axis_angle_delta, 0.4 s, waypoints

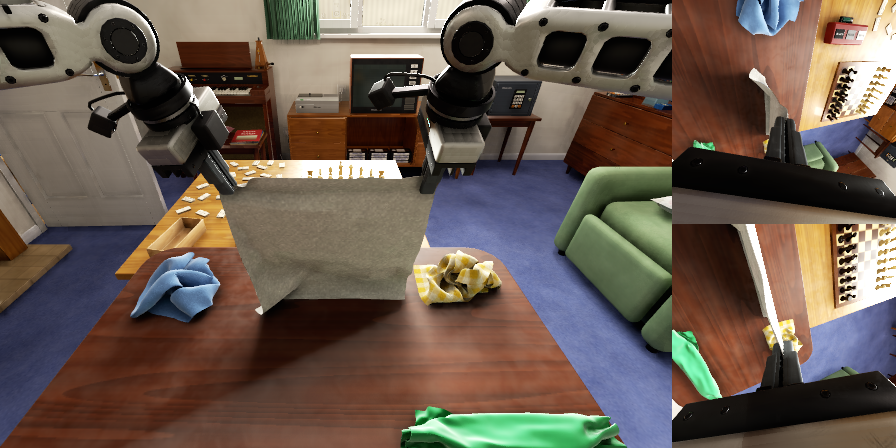R 536 -135 1082, 35 0 -94, 94 0 35, 2. L 535 163 1081, 34 -21 -92, 91 -17 38, 2. Base. Head 0 34. Camera 128 0 1288, 82 0 -57, 0 -100 0

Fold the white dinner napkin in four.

right position: -4.9 0.0 -4.3; rotation: 0.02 1.00 0.01 3.5; gripper: 0.4
left position: -4.9 0.1 -4.3; rotation: -0.02 1.00 0.03 3.2; gripper: 0.3
base: 0.0 0.0 0.0
